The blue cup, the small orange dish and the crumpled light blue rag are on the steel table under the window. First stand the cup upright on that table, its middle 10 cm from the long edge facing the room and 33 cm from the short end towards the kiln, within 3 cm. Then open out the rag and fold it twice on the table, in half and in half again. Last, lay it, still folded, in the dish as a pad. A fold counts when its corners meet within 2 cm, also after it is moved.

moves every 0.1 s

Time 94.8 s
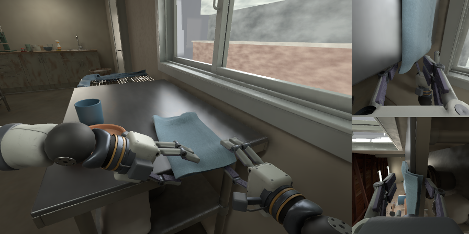C525 R536569342468508595502600492063e606564244 L504567330578553533549415521058e393537297 E521525

R500500499504500501460 L500500500500500500460
R501500498502500501460 L499500500500500500462
R501499498
R501499498 L498499499
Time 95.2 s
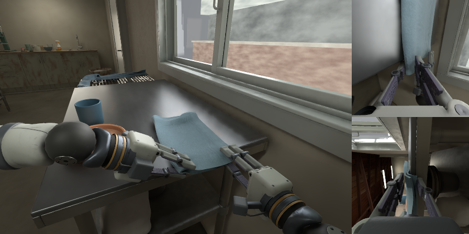C525 R536569341468504595501600496032e606567243 L504567330578553533549415521022e393537297 E521525

hold
hold
hold
hold
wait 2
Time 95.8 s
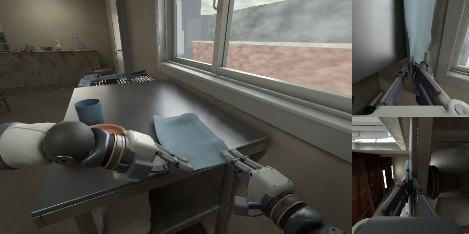C525 R536569341468503595501600497006e606567242 L503566330578553533549415520006e392537297 E521525

hold
R501489499498501499500e503491502 L500491499500499499500
R502477498497501499500 L501479497500499498500
R502465497497500498500 L502466495501499497500
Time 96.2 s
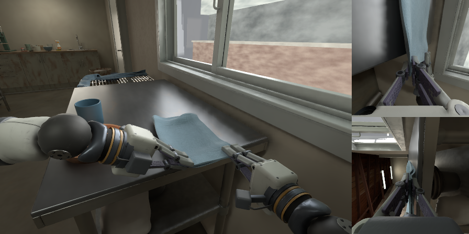C525 R537563340469506595502600494005e607564243 L504561329579551534547414521006e392536296 E521525

R503459495497500498500 L502459494501500496500
R503452494496500499500 L502453493502500496500e499491499
R503448493496500499500 L503449492502500495500
R504447493497500499500 L503448492502500495500
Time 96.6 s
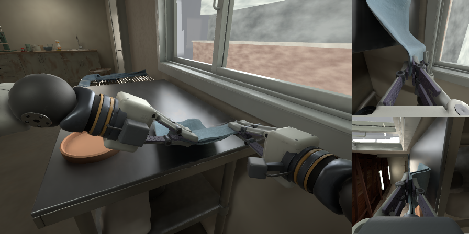C525 R538543338469511594504599489005e610546245 L505541326581546535542411519006e393531296 E521525

R504446492497500499500e503456496 L503447492502500495500
R504447492497500499500e500459495 L503450492502500495500
R504449493498501499500 L503452492502500496500
R504450493498500499500 L503452493502500496500
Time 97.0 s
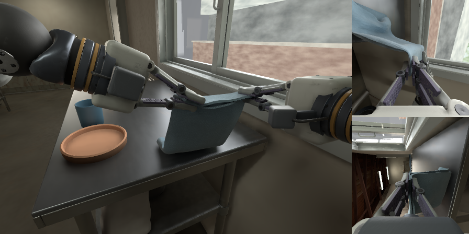C525 R539522334469515594505599486005e611529243 L506521323584541536537409517006e395525298 E521525

R504452493498500499500 L503453493502500496500
R504453493 L503455493502500496500
R503455493499501500500 L503457493502500497500
R503461494499500500500e494480496 L502462494501500497500
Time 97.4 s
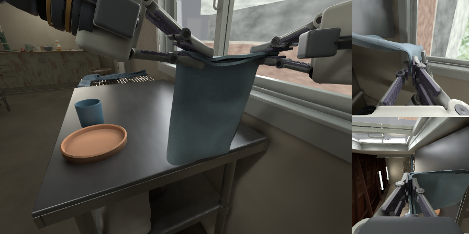C525 R540503331469517594505599484005e609516239 L507502320586537537533407515006e399517299 E521525

R502470495499500500500e495487498 L502471495e509489503
R501483498 L501484498501500498500e505496502
Le502501502
R500499500
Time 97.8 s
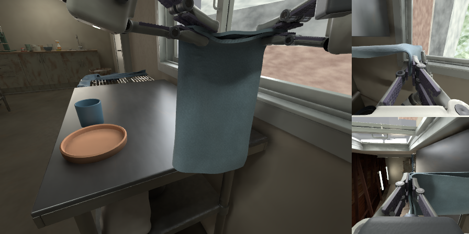C525 R541497330469518593505598483005e608512238 L508496319586535537531406514006e402514300 E521525

hold
hold
hold
hold
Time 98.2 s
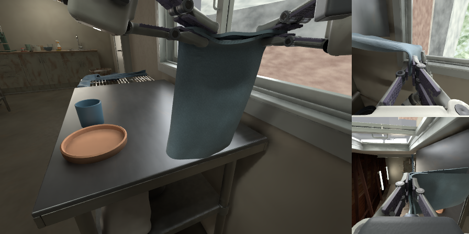C525 R541497330469518593505598483005e608512238 L508497319586534537531406514006e402514300 E521525

hold
hold
hold
hold
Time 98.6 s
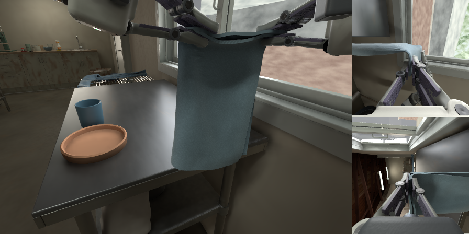C525 R541497330469518593505598483005e608512238 L508497319586534537531406514006e402514300 E521525

hold
hold
hold
hold
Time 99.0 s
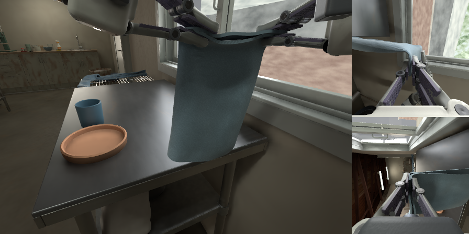C525 R541497330469518593505598483005e608512238 L508497319586534537531406514006e402514300 E521525

hold
hold
hold
hold
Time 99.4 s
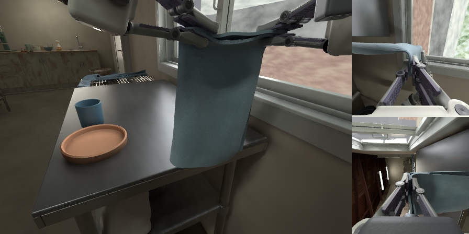C525 R541497330469518593505598483005e608512238 L508497319586534537531406514006e402514300 E521525

hold
hold
hold
hold
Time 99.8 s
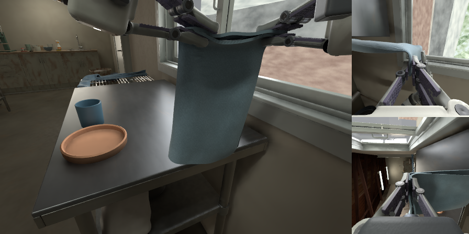C525 R541497330469518593505598483005e608512238 L508497319586534537531406514006e402514300 E521525

hold
hold
hold
hold
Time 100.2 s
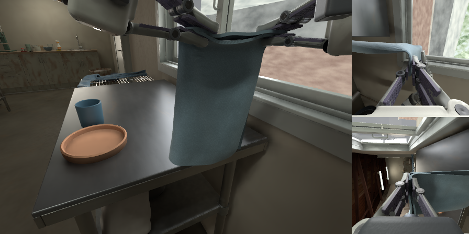C525 R541497330469518593505598483005e608512238 L508497319586534537531406514006e402514300 E521525

hold
hold
hold
hold
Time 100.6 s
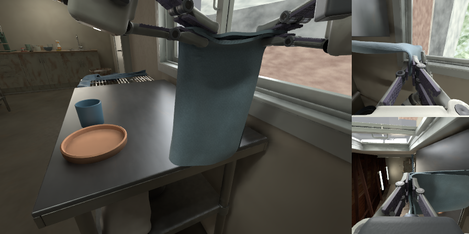C525 R541497330469518593505598483005e608512238 L508497319586534537531406514006e402514300 E521525

hold
hold
hold
hold
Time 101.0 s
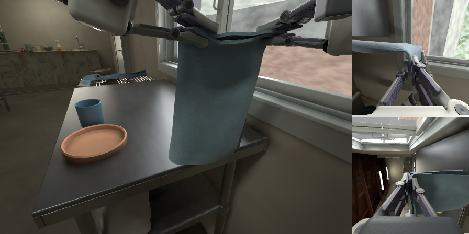C525 R541497330469518593505598483005e608512238 L508497319586534537531406514006e402514300 E521525

hold
hold
hold
R502512497 L501511497500500501500
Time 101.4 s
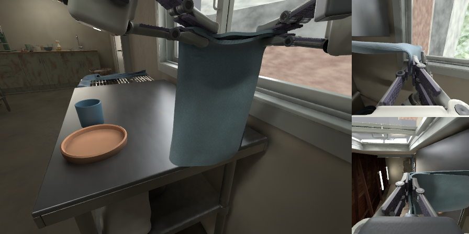C525 R541497330469518593505598483005e608512238 L508497319586535537531406514006e402514300 E521525

R503524495 L502524494
R503533495 L502533494499500502500
R502535498499500499500 L500534498499500502500
R497534507 L496533508499500502500
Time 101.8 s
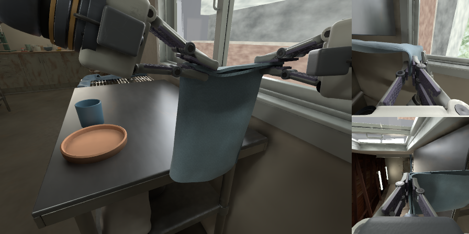C525 R542510329469518594506598483005e611518236 L508510318585537537534407515006e399518299 E521525

R492531518 L491530519499500502500
R488528528498500499500e490515526 L487527528499500502500
R486524532e486513529 L484523533499500502500
R484519535498499499500 L483519537500501502500
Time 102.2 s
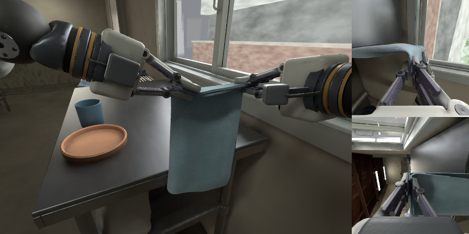C525 R537521340469520593507598481005e608523245 L503520329585540536536408516006e395525297 E521525

R483516538 L482516539499501502500
R483511539498499499500 L481511540500501502500
R483511539 L481510540500502502500
R483509539498499499500 L482509539500502502500
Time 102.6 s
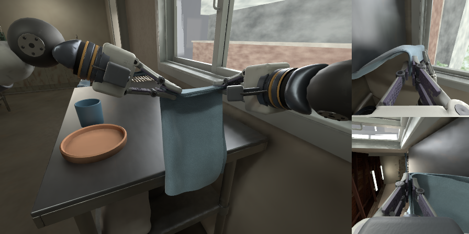C525 R530526356468523592508597479005e599524257 L496525345585542532539409515006e393529297 E521525

R484509538 L483509538499501502500
R484506537498499500500 L483508537499501502500
R484506536498499500500e468501522 L483507536500501502500
R484505537498499499500 L483506536500501502500
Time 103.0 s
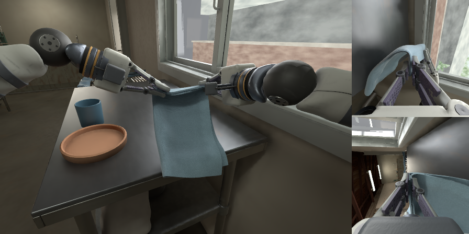C525 R523530372466526590509597476005e587524267 L490529360584544530541410515005e396531300 E521525

R484507537 L483506537500501503500
R485508536498500499500 L484508536500501503500
R487509532498500499500 L486510532500501503500
R491512522498500499500 L490514522499501503500
